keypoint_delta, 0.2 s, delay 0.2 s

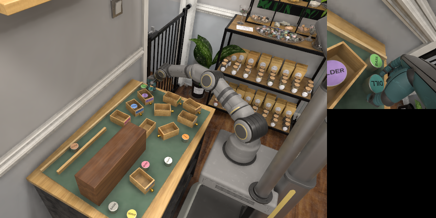R -14 900 1163, 0 100 0, -56 0 83, 28, tips 12 11 104, 13 67 105, 5 37 62. Base. Camera 939, 5 68 74, 100 -7 0

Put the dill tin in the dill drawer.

R500505500497500505502500497t500502500i500498500m500500500 B500500500
